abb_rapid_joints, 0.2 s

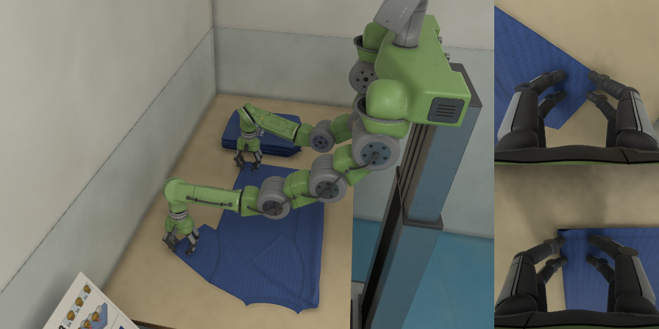R joints 14 -4 42 62 137 123 -56, 493 -305 16, 0 0 -100, -100 1 0, 32, tips 18 -24 146, 18 24 147, -18 23 146, -18 -24 146. L joints -1 36 7 48 144 110 -35, 627 186 16, 1 0 -100, 100 -1 1, 32, tips 18 24 146, 18 -24 147, -18 -24 146, -18 23 146. Torso joints 730. Base. Camera 230 1113 1130, 15 -78 -61, -98 -19 1
T_ROB_R: MoveAbsJ [14.5,-4.3,41.7,61.6,137.3,122.7,-56.3], vmax, fine, tool0;
T_ROB_R: g_MoveTo 31.5;
T_ROB_R: Set_thumb [18.1,-23.8,146.1];
T_ROB_R: Set_index [18.4,23.7,146.5];
T_ROB_R: Set_middle [-18.4,23.2,146.2];
T_ROB_R: Set_ring [-18.4,-23.5,146.3];
T_ROB_L: MoveAbsJ [-1.3,35.6,7.3,47.9,144.3,110.1,-34.6], vmax, fine, tool0;
T_ROB_L: g_MoveTo 32.0;
T_ROB_L: Set_thumb [18.5,24.1,146.4];
T_ROB_L: Set_index [18.4,-23.9,146.5];
T_ROB_L: Set_middle [-18.4,-24.2,146.3];
T_ROB_L: Set_ring [-18.4,23.5,146.3];
Set_torso [729.8];
Set_base [0.0,0.0,0.0];

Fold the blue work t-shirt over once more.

T_ROB_R: MoveAbsJ [14.4,-4.1,41.3,61.4,137.6,122.3,-56.1], vmax, fine, tool0;
T_ROB_R: g_MoveTo 32.0;
T_ROB_R: Set_thumb [18.1,-24.1,146.1];
T_ROB_R: Set_index [18.4,24.5,146.7];
T_ROB_R: Set_middle [-18.4,23.7,146.4];
T_ROB_R: Set_ring [-18.4,-23.8,146.4];
T_ROB_L: MoveAbsJ [-1.3,35.9,7.0,47.4,144.5,109.5,-34.3], vmax, fine, tool0;
T_ROB_L: g_MoveTo 32.1;
T_ROB_L: Set_thumb [18.5,23.7,147.0];
T_ROB_L: Set_index [18.4,-24.1,146.8];
T_ROB_L: Set_middle [-18.4,-24.4,146.5];
T_ROB_L: Set_ring [-18.4,24.0,146.6];
Set_base [-0.2,0.0,0.0];
